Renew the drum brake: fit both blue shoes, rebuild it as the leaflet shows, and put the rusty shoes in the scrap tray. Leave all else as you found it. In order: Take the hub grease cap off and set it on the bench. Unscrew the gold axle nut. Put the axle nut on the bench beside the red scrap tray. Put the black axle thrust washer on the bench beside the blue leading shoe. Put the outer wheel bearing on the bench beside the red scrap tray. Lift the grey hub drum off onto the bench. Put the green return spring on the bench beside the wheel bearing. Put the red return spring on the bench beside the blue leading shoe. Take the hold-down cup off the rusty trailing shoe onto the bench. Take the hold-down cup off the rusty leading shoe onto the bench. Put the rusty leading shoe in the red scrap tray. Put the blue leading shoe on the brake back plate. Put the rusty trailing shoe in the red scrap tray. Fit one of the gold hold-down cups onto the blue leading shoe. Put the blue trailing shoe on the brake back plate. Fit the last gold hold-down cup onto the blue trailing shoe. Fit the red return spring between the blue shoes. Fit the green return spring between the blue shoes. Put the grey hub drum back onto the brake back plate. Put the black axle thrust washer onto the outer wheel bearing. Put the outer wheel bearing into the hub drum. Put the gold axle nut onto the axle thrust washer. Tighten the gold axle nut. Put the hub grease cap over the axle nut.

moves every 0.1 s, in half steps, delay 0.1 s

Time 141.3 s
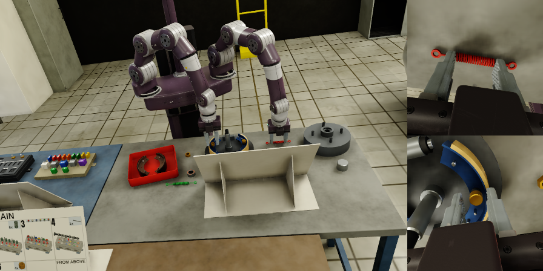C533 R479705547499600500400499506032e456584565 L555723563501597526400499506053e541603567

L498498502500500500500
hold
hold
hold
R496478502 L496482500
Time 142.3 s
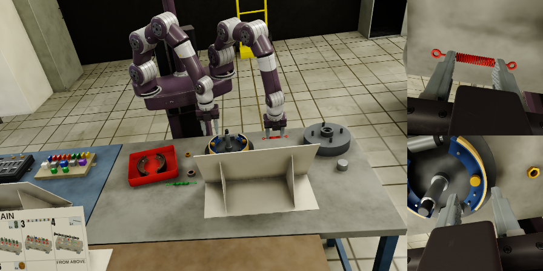C533 R478689546500600500400500506059e449574569 L549711557502597525400501506053e535593568

R437492469508500501500 L440436439500500502500
R418520461510500501500 L436440439498500502500
R412536456512500501500 L432456442494500501500
R415542453512500499500 L425472450490500503500
R424546444510500499500 L411484462486500502500
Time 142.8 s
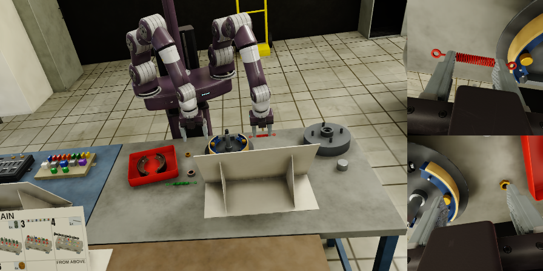C533 R460691537500600509400500505083e440573562 L532697541502597523400501506053e521584566

R433546435510500501500 L400492475482498502500
R446546426510500501500 L395496485480498502500
R456546419510500501500 L395498489479500504500
R465546414510500501500 L402510492483500504500
R471544414510500501500 L416524493486500502500
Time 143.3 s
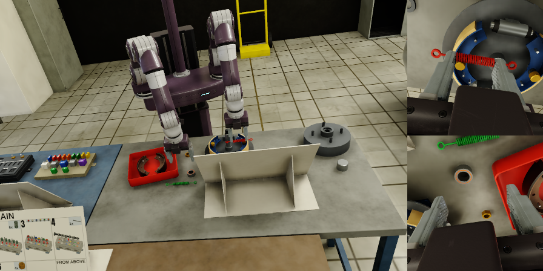C533 R444704515501598522400500505083e431591539 L503696535501600505400501506053e502579568

R477534433506500501500 L446534496490500503500
R483524454502502500500 L474536499
R492512477500502500500 L492522503
hold
hold
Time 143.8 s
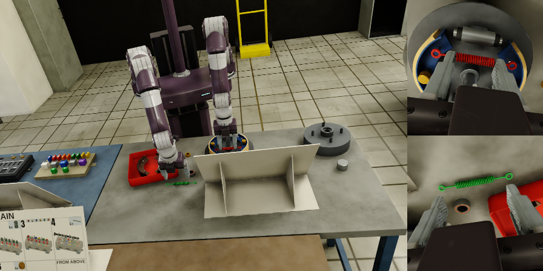C533 R441710504501596526400500506083e428601531 L496703534500600501400500506053e498583565

hold
hold
hold
hold
R502498502 L502500502
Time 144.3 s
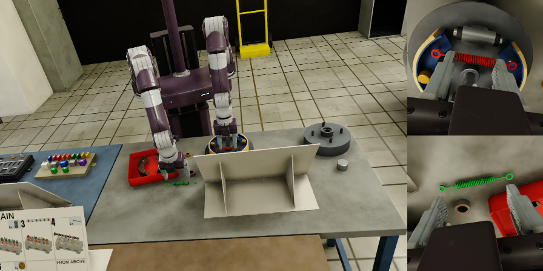C533 R441710504501597526400500506083e428601531 L496703534500600501400500506053e498583565

R502498502
hold
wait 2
L498502502498498500500
L498504502
L500508504
